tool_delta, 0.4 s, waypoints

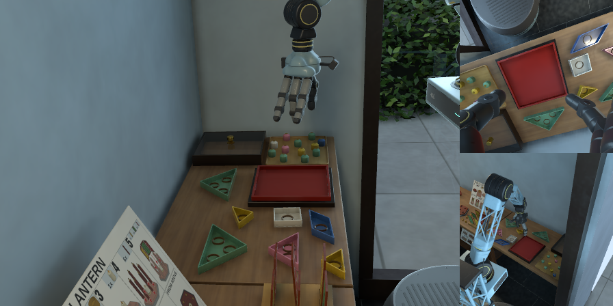R 187 479 1509, 0 100 0, -49 0 -87, 99, tips 0 -62 176, 30 123 158, 0 59 178, -30 123 158. Base. Camera 1551, -2 37 93, 100 6 0

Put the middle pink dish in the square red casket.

R503509500500500494489t500506500i500502498m500493500r500502498 B500500500
